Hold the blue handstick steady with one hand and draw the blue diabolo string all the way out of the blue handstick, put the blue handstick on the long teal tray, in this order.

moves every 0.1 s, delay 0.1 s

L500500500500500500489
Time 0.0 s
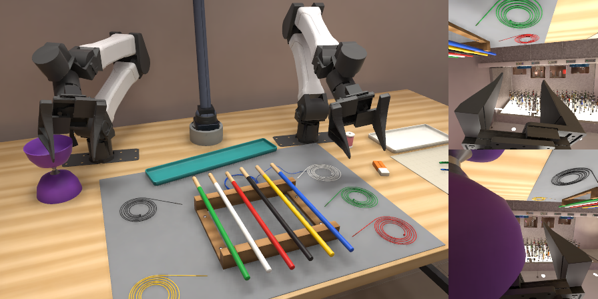C528 R424596415537541417586518548075 L579596427514539409598479505075

L496502497502500503500
L489504493504500507481
L478507486509499514500
L466508478514497521489
L456510471519495526500
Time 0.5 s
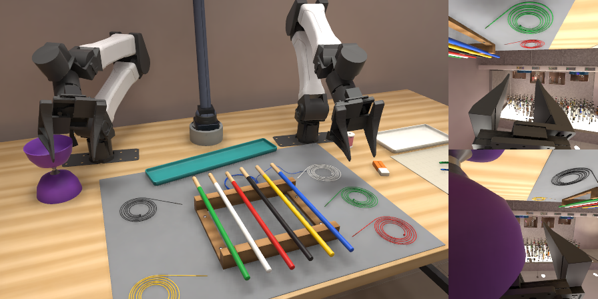C528 R424596415537541417586518548075 L574599424510546412599489505042

L450513468523492528493
L448516468525489527500
L448517470526487524500
L455516475523488519500
L466513482518490514500
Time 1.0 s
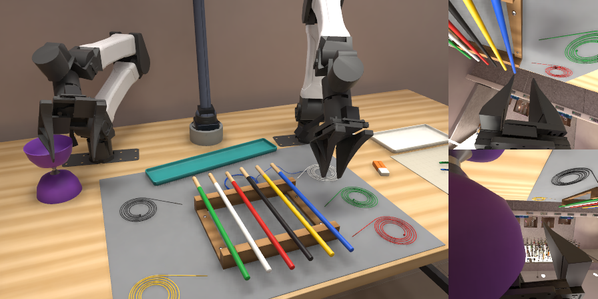C528 R424596415537541417586518548075 L554604411497573432595523521033

L479509490512493508500
L488505495507496504500
hold
hold
L498501499
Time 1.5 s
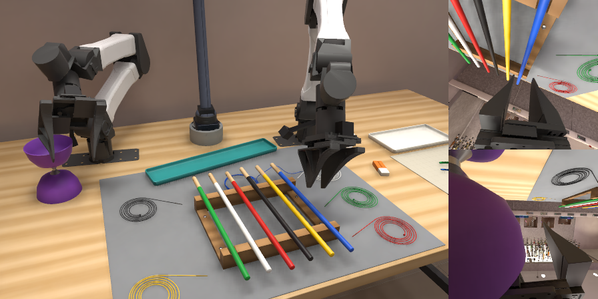C528 R424596415537541417586518548075 L547607407494581442590529532033

L498505497
L497510494499501500500
L496516489498501499500
L496522487
L497527487499500499500
L499528489
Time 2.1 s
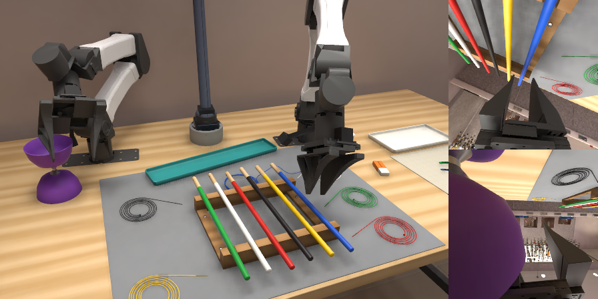C528 R424596415537541417586518548075 L546610404494580440591529530033

L500523491
L500517493
hold
L501508499
hold
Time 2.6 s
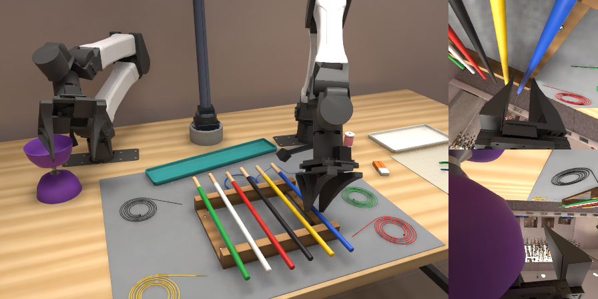C528 R424596415537541417586518548075 L546617400494579439591530530033

L500505500500500499466
hold
L501505500501500499500
hold
L500504500
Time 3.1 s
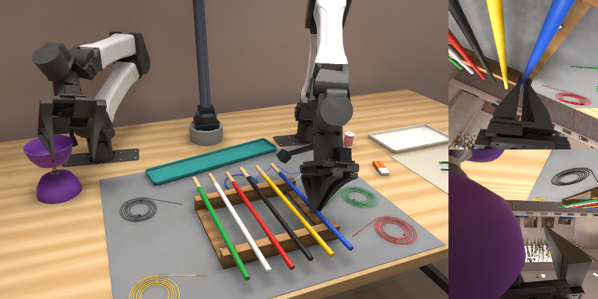C528 R424596415537541417586518548075 L546617400495579439591529531008

hold
hold
R509492504501496501497 L500499500
R520485509501490502493 L501493500
R526480512501487502500 L501482501
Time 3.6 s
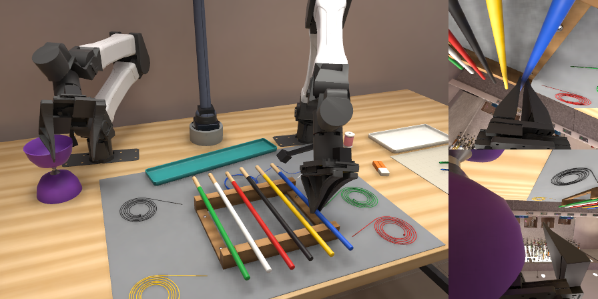C528 R425596416538542417586518548072 L546617400495579439591529531008

R520484509501490502500 L502473501
L502473500498501500500
L502479498
hold
hold
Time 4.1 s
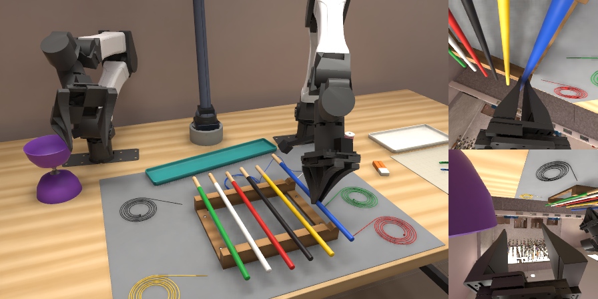C528 R432591419547543423579519559068 L547612401495581441591528531008

hold
hold
hold
hold
R508496501501496501497 L505489500
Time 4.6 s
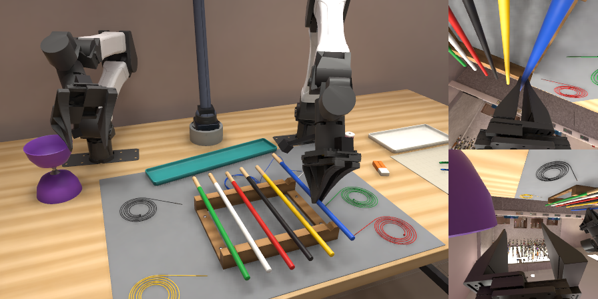C528 R432591419547543423579519559068 L547612401496581441591527531008

R519492502502490502500 L511487504498501501500
R535487503503482503497 L520484509497502500500
R546483504504476504494 L526483515498503500500
R555483507505473505500 L531485521499504500500
R559485510504472506497 L533488524501504500500
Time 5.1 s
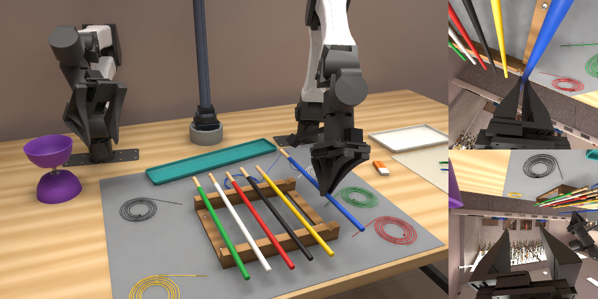C528 R444588420561548437563519575059 L554607403494579439592528528008

R561492517503473506500 L534490525501505500500
R562499522502473506497 L534491525500505500500
R561503526501475506500 L534493525500505500500
R560504528500476507497 L533496524500504500500
R561505529499478507500 L528498520500504500500
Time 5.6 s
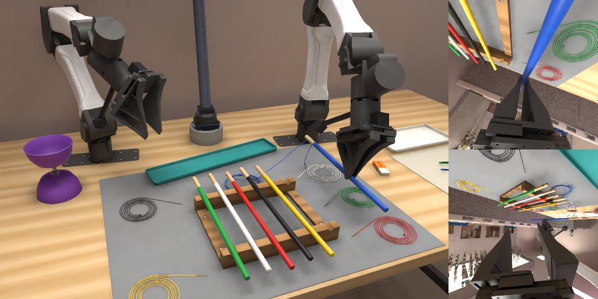C528 R466587427575556464531518593053 L567603411491579439593528523008

R561506530498479506497 L521499516
R562507529498482505500 L512499511
R563508527498484506497
R564509527497486506500
R563510527496488505497
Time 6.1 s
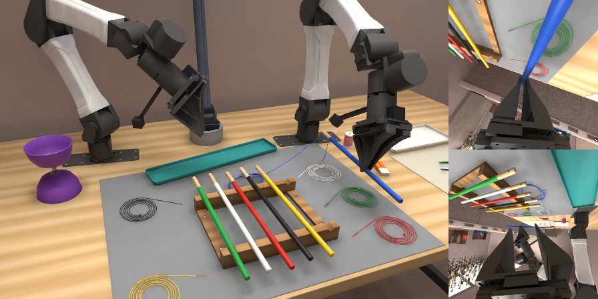C528 R491591440576564486500521598044 L576603416490579440594527520008

R563510529496490505500
R562509530496492505497
R563508530496493505500
R562508530495494505500
R562508528495495505500
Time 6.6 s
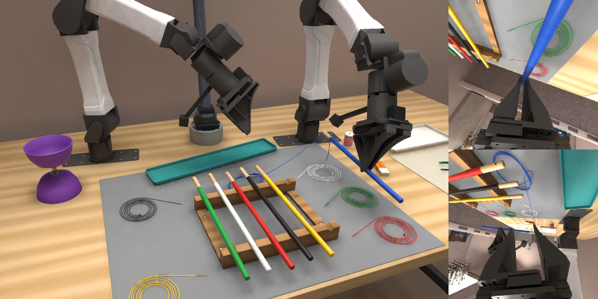C528 R517595451571570494484525595038 L576603416490579440594527520008

R560509525495496505500
R555514521496497505500
R548519517497498505497
R535521511498499504497
R523519504
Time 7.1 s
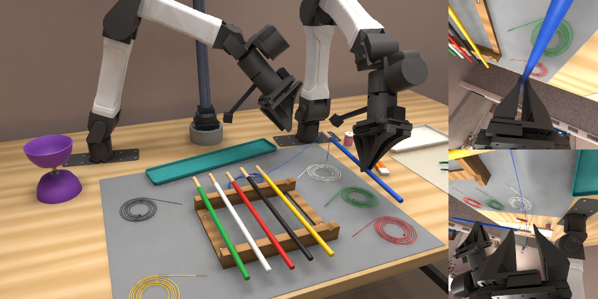C528 R542599461568573493477530592035 L576603416490579440594527520008

R511514501
hold
R504503500
hold
hold
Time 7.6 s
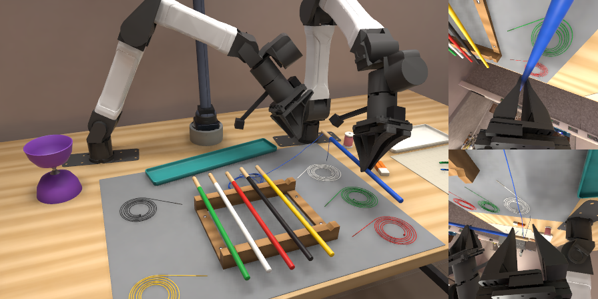C528 R547604462566574493476530592035 L576603416490579440594527520008

hold
hold
hold
hold
hold
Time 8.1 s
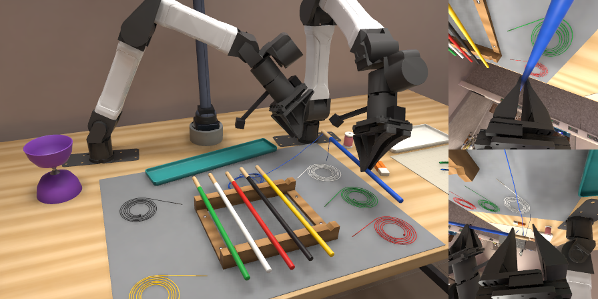C528 R547603462567574493476530592035 L576603416490579440594527520008

hold
R505506500499501500500
R508509499500502500497
R514515497
R519517495500502499500
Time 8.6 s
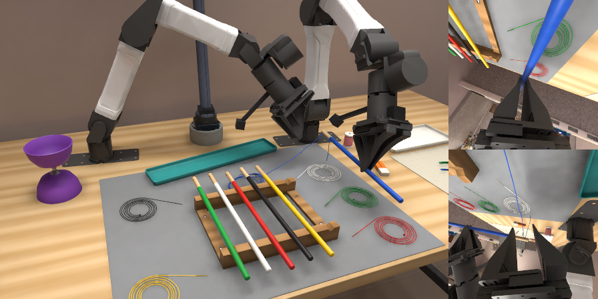C528 R548605461566575492477530592032 L576603416490579440594527520008

R521518496500502498500
R520516495
R517513495
R513509494500502499497
R509506495500502499497
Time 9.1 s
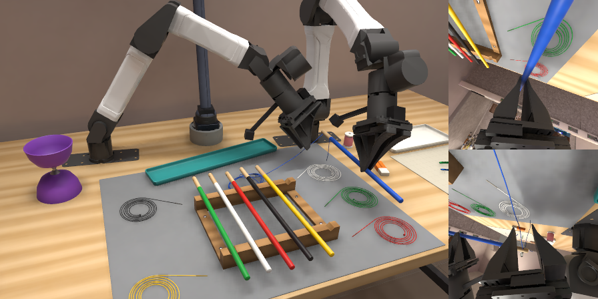C528 R554611461567574492477530593032 L576603417490579440594527520008

hold
hold
R505501496500501499471
hold
R504501497
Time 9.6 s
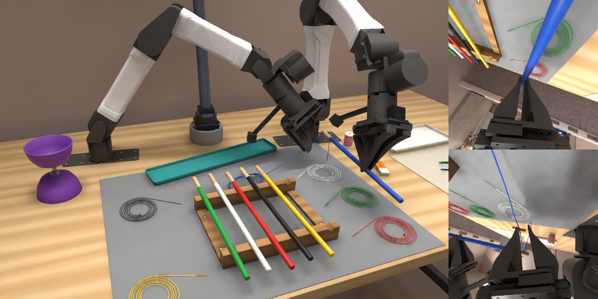C528 R555613460567574492478530593008 L576603417490579440594527520008

hold
hold
hold
hold
hold
